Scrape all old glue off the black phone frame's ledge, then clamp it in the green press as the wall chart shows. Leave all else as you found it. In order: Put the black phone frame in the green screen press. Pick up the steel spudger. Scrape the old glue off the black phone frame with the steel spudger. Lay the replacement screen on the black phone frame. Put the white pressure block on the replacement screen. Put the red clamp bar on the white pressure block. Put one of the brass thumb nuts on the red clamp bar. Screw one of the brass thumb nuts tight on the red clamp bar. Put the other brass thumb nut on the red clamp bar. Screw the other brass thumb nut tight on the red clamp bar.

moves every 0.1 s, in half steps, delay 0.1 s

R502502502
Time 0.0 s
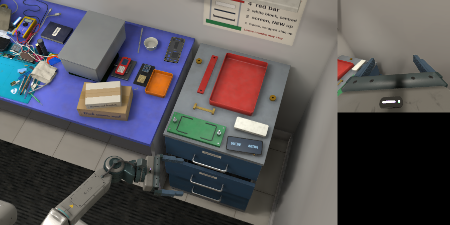C559 R495832384597525497498496400110e390801317

R502498502
R502488502e492488492
R500472502e494470492
R500458502e494460490
R502450502e492460490
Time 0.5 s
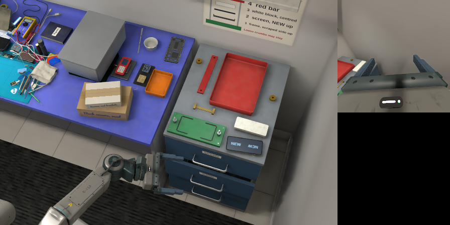C559 R494827384597525497498496400110e390797317

R502454502e492462492
R502462502e492462492
R502462502e494462492
R502462502e494462492
R502464502e492462492
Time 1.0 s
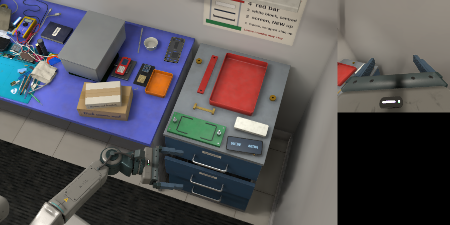C559 R495815384597525497498496400110e389786316

R502464502e492462492
R500462502e494462490
R500468502e494462492
R502482502e494468494
hold
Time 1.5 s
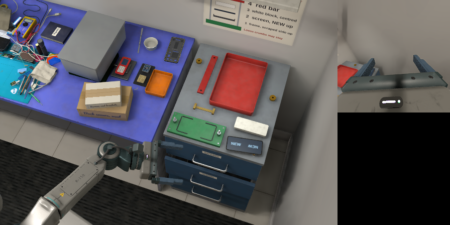C559 R494805384597525497498496400110e389775316

hold
hold
hold
hold
B500500502
B502500509
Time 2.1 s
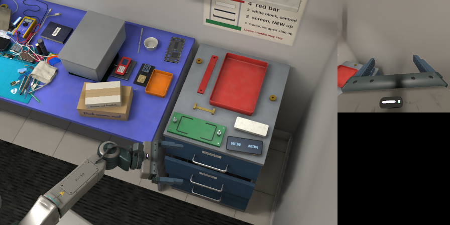C559 R495805384597525497498496400110e390773317

B505500521
B508500533
R500502504 B510500544
R500502504 B511501553
B513501562
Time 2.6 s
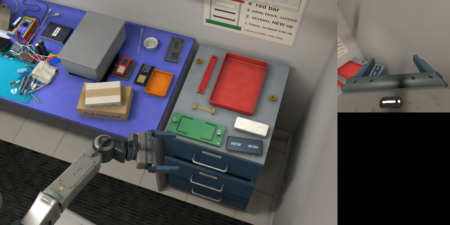C559 R489804397596525507509496400110e392773319

B515501568
R500504504 B516501572
B517501577
B518501580
B518501581
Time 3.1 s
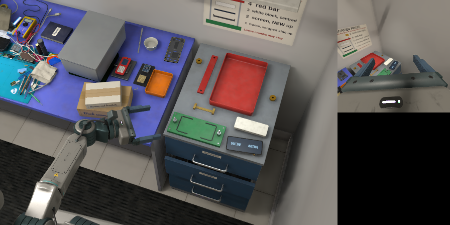C559 R469805426591525532534496406110e396773324

R500502504 B518501579
B517501577
B516501574
B514501567
B513501558
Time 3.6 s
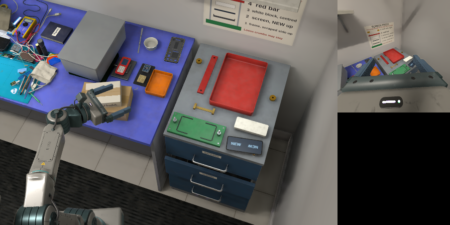C559 R440804449578525557559496420110e399773332

R508504506 B511501548
R504502500 B509501539
B506500528
R504504504 B504500517
R506504504
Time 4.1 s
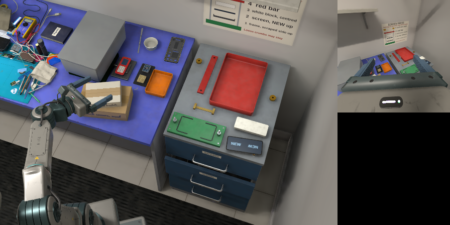C559 R423804459569525568571496430110e400773337

B506500493
B515500480
R502504508 B525499466
R504506510 B534499454
B542498444
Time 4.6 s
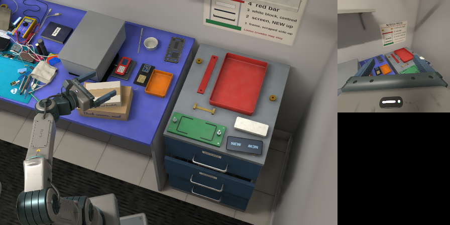C559 R429804465573525564566496425110e398773343

R504504504 B550497436
B555497428
B557496426
B559496423
B560495422
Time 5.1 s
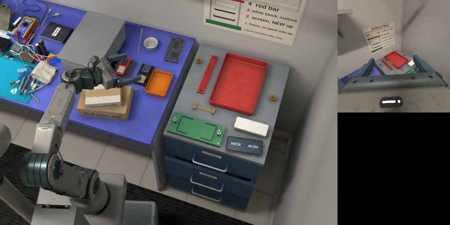C559 R455804483587525543546496411110e394773369

R500502500 B558496425
B554496429
B550497437
B544497445
B536498455
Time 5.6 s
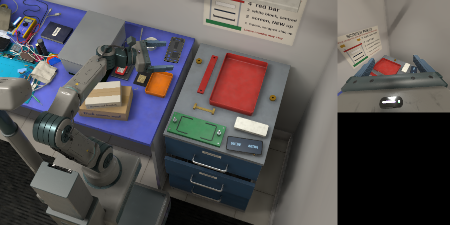C559 R486805494595525519521496402110e397773400

B526498466
R498500498 B517499480
B507499492
R496502500
hold
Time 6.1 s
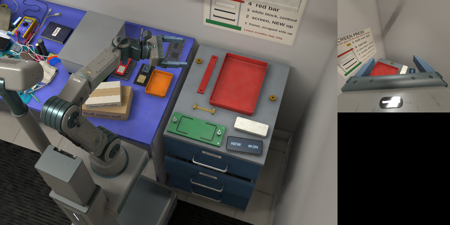C559 R498805496596525510512496401110e402773413

hold
R502502502
hold
hold
hold
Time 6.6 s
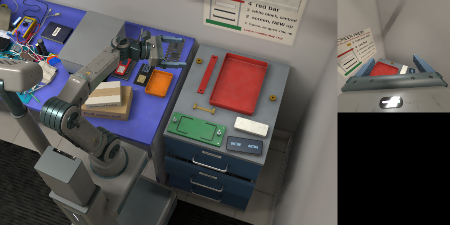C559 R497804495596525510512496401110e401773413

B500500500
R500506506498498502500
R502512516494496504500
R506520530490496506500
R508528542488492508500
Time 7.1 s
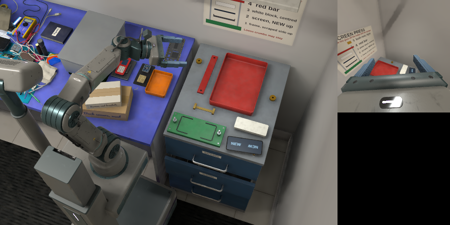C559 R498806498595528511513493401110e402773414

R506536554484488510500
R506544564480486514500e526490554
R508556576478484516500e532490564
R508566584476482518500e542494570
R506574590474478520500
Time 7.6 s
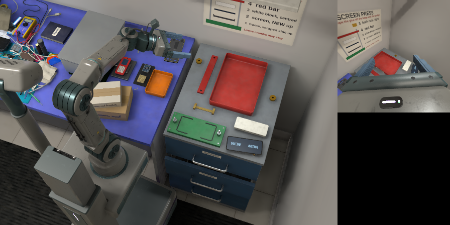C559 R499817515590541516527478406110e410770427

R504584596474474522500
R502594600476472524500
R498602602476470524500
R494608602478468526500e568520584
R490612600482468526500
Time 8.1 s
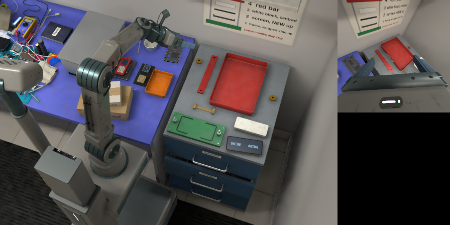C559 R500841541574563524554466423110e425772449

R490614594484468528500
R482614592486468526500
R482612588490468526500
R480608580494470526500
R482602572498472524500
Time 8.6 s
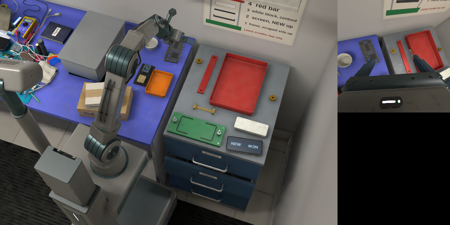C559 R496871566547582532581474447110e444782470

R482596566500474522500e556556552
R482588560502478520500e548556548
R482580554504482518500e546554540
R488570544504484516500e544552532
R490560536504486512500e536546524
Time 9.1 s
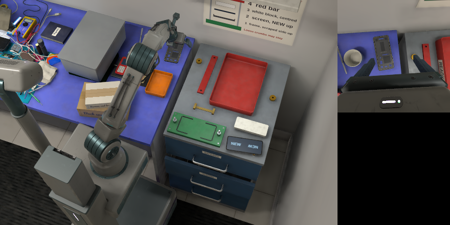C559 R491895582523589539593491465110e460797484

R490550530506490510500e530538518
R492538522504492508500e522530514
R496528516504494506500e516522510
R496518510502496504500e510514506
R498508504
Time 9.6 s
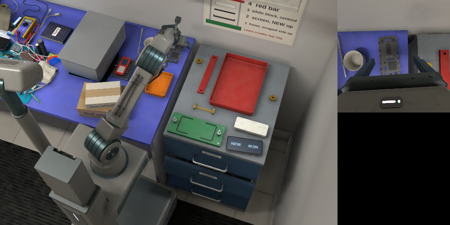C559 R489906589513589543596499473110e467807490

R500504500
hold
hold
R496508502500500500496
R492518506
R486532510e506518512
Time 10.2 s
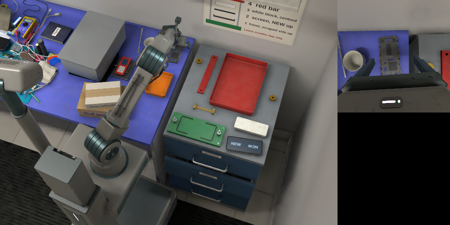C559 R488907589512589544596500474110e468808490

R484540514e512526514
R488540514e512528514
R492532514
R498526510500500500496
R502522508
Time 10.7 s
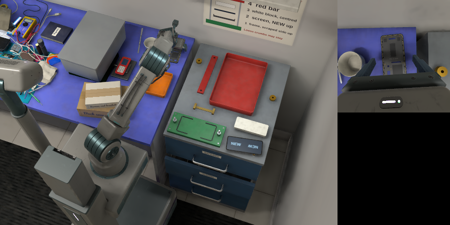C559 R485915593512589544596500474106e470815494

R502516506502500500496
R500508504
R500504500500500500496
R500504500
hold
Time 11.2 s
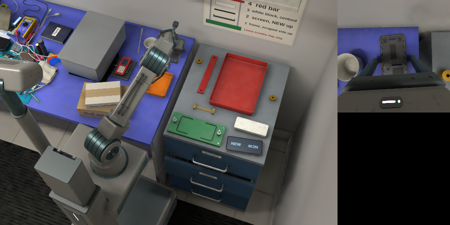C559 R485918594512589544596500474094e470817496

R498502500500500500496
hold
R500502500500500500496
hold
R500502500500500500496
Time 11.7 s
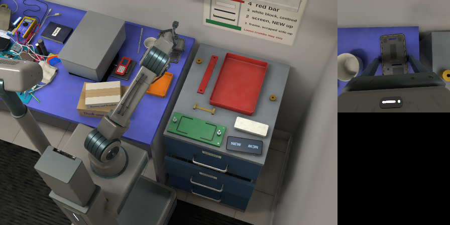C559 R485918594512589544596500474086e470817496

hold
R500502500500500500496
hold
R500502500500500500496
hold
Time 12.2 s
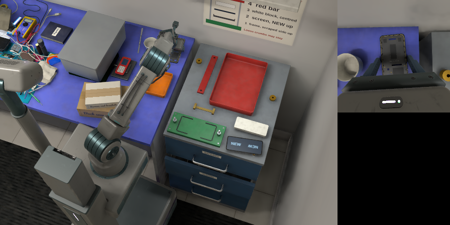C559 R485919594512589544596500474078e470817496

R500502500500500500496
hold
R500502500500500500496
hold
R500502498500500500505
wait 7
R500490500
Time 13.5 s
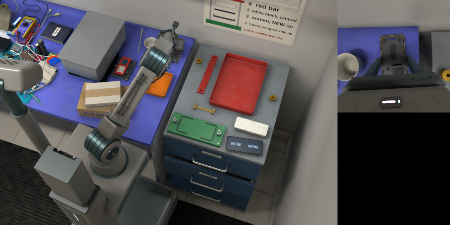C559 R485919594512589544596500474073e470817496

R500474498500502502500
R504460482500508500500
R510456462500514500500
R514460438500524500500
R520470420500534500500
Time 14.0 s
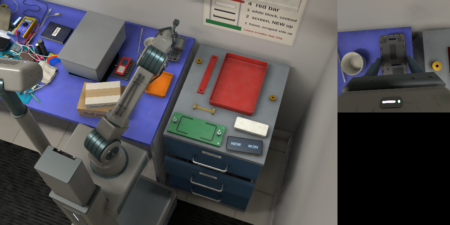C559 R487910589515589543594500466073e468810492

R520476410500536500500
R520478408498536500500
R522482408498538500500
R520486410498538500500
R520488408498538500500
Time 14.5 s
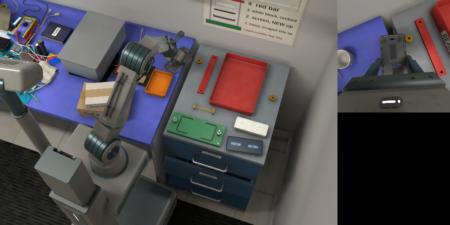C559 R492903564529589535577500436073e455794483

R520488408500536500500
R520490408500536500500
R520492408498538500500
R520494408498538500500
R520494408500536500500
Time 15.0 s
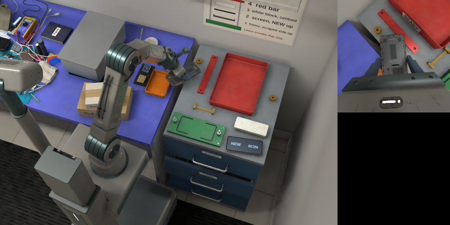C559 R498900539539589523550500414073e444784476

R520494406500536500500
R520496406498538500500
R518496408498538500500
R520498406498538500500
R520500406500538500500
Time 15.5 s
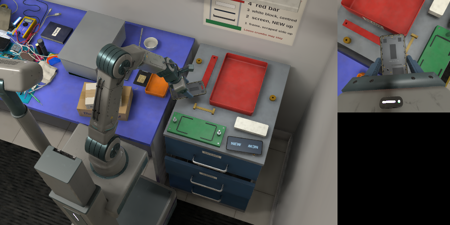C559 R503898514545589508518500402073e438779469

R518502406500536500500
R516506406498536500500
R518508406498538500500
R518512410500536500500
R516518416500532500500
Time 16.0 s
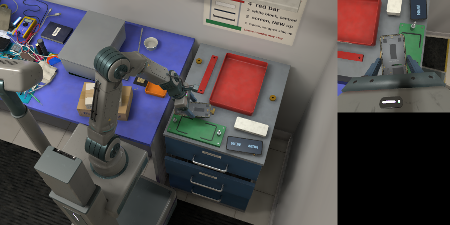C559 R508899489545589493483500401073e437777464

R512528434500526500500e508510518
R508538454498518500500
R504548478498510500500
R502552492
R500542500
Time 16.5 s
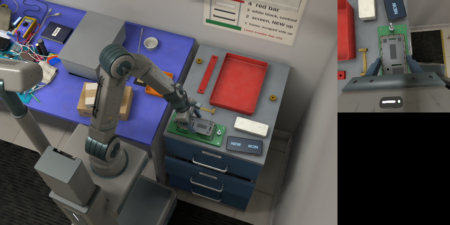C559 R510908476543589484466500406073e441781470

R498526500
R498514498
R500506500
hold
hold
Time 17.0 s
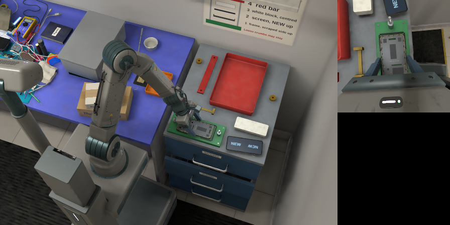C559 R510913476543589484466500406073e442785478

R504502498
R506504498
R506506498
R504506500
R504506500
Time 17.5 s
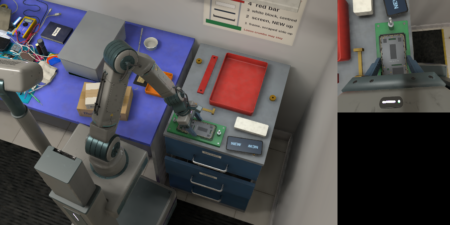C559 R511913476543589484466500406073e443785478

R502508500
hold
R498504500
hold
R500504500
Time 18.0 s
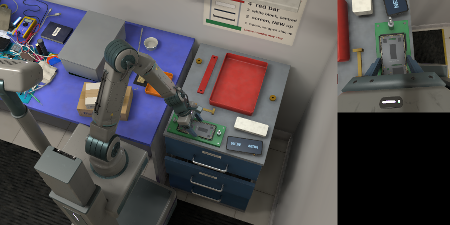C559 R511914476543589484466500406073e443786479

hold
hold
R500502500500500500517
hold
hold
hold
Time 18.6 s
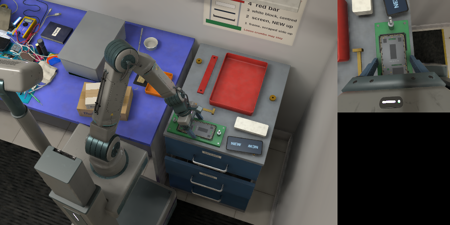C559 R511914476543589484466500406090e443786480

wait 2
R500488498
R498474502500502500500
R490464516502506500500
R480464538502510502496
R466472562504518506500
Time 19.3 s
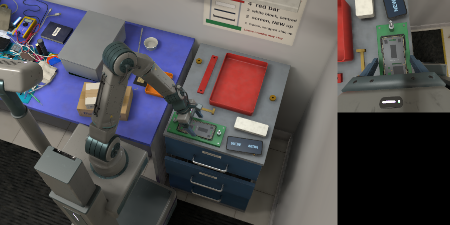C559 R510909477542589484464500407090e442782473

R454484582504524510496
R448490592504528510500
R446492594506528510496
R446494594506528508500
R446496594506528508496
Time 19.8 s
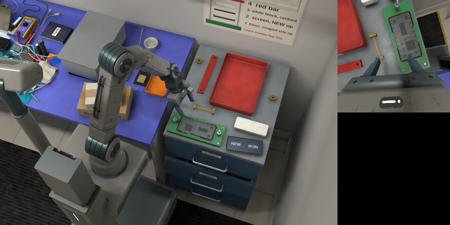C559 R500904495533592479447500415078e440782473

R446498596508528508500
R448498596508528508496
R448500594508526508500
R448500594508526508496
R448500594508528508500
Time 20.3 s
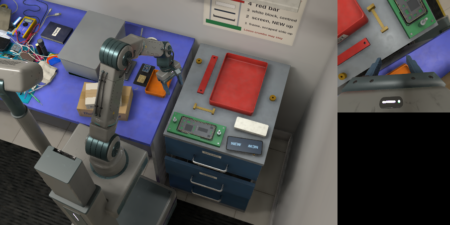C559 R484902524520595478425500434070e438787483

R448500596508528506496
R448502596510528506500
R448502596510528506496
R450502596510528504500
R450504596510526504496
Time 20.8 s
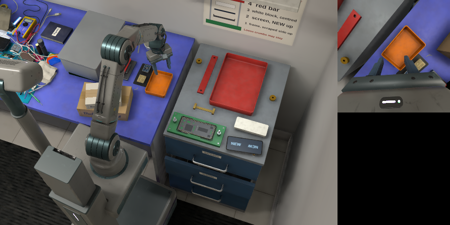C559 R470902549509598482410500456058e436795494

R448504596510526504500
R450504596510528504496
R448506596512528502500
R450508596512528502496
R450510596510528502500
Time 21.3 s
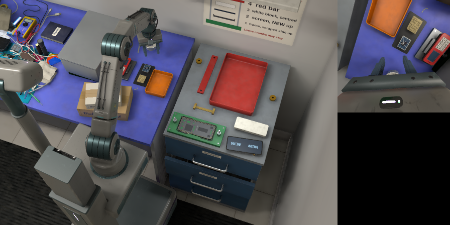C559 R457902576503599489402501480050e433806506

R452512596510526502496
R454512592510526500500
R458512584510524500496
R468510562508518500500
R480506540506512502496
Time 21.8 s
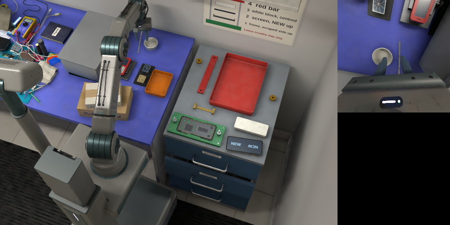C559 R444905601501600497400501505038e428825519

R492502518
R498502506502502500496
R500502500
R500502500502498500496
R500502500500498500500
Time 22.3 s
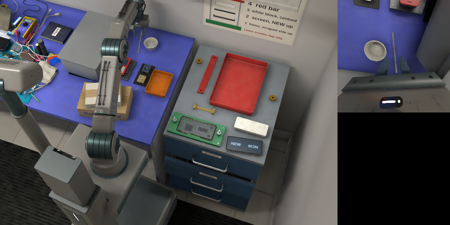C559 R441905606500600500401500511030e427830521

R500502498500500500496
hold
R502502500500500500496
hold
R500502500500500500496
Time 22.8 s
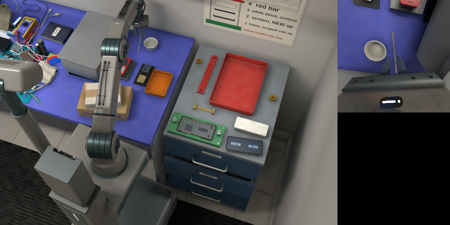C559 R441905606500600500401500510018e427829521

R500502498
R498510498
R496520500
R494536500
R496546498
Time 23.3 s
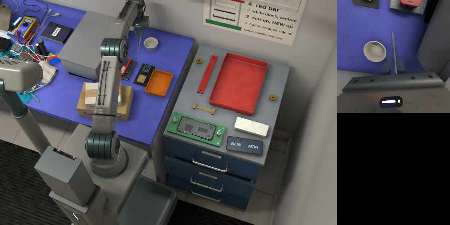C559 R441907606500600500401500510014e427830521

R498546498
R500540500
R500534500
R500526500
R500518500
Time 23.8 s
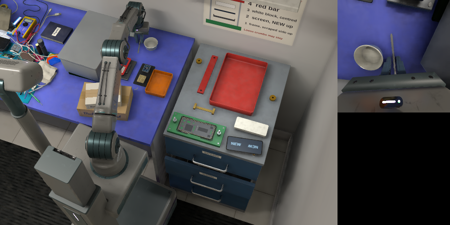C559 R440918606500600500401500510014e427834523

R500512500
hold
R500508500500500500486
hold
hold
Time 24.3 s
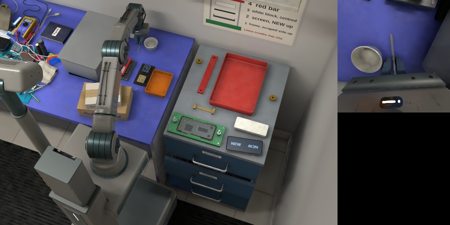C559 R440920606500600500401500510009e427835523

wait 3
R500498500
R500484500
R500462498
R502444492502498500500
R508440476506492500500e494430472
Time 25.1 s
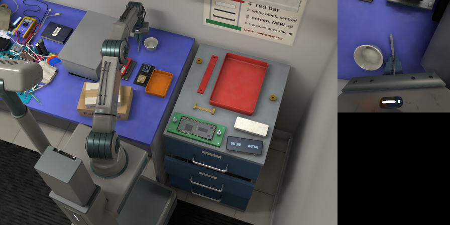C559 R440916606500600500401500510004e427833522

R516444458510484500500
R520448438514476500500
R526454422516472500500
R526462414518470502500
R526468412518468504500
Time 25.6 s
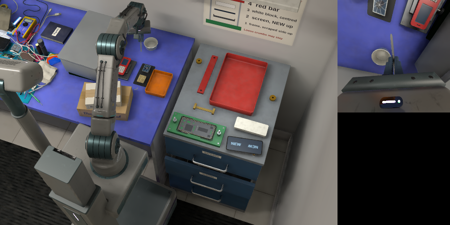C559 R444901593499599511400500494004e428807508

R526476412518468504500
R526482412518470504500
R524486412518470506500
R524488410518468508500
R526492410518468508500
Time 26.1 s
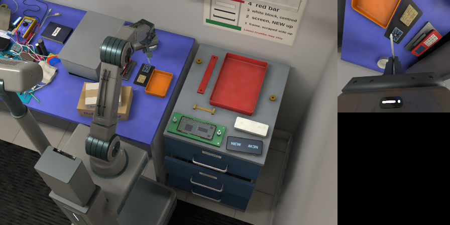C559 R451894569490596527406500465004e438788484

R524494412518468510500
R524496412516468510500
R524498410516468512500
R524500410516468512500
R524502410514468514500
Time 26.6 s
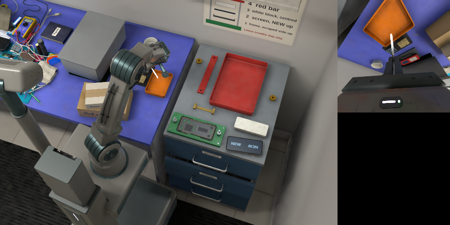C559 R457892545472589537420500440004e451781463

R524506408514468514500
R524512406512468514500e538506460
R524516406512468516500e542512466
R522522406512468516500
R524530406510468516500
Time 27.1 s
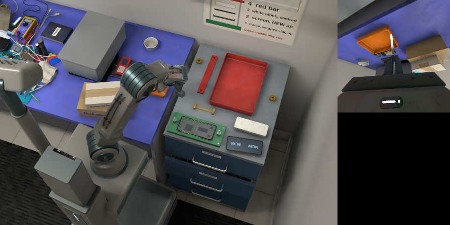C559 R463893523452580537439499421004e462783450

R522534408508468516500
R520540422506472514500
R516542438506480512500
R512534464502490506500
R512522486500496500500
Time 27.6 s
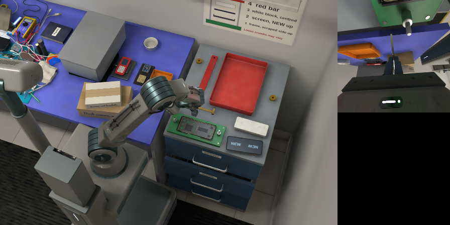C559 R469902498431567527464500407004e477792442

R512510496498498494500
R514504496496500490500
R512500496492500478500
R514498496488502466500
R512496498486502462500
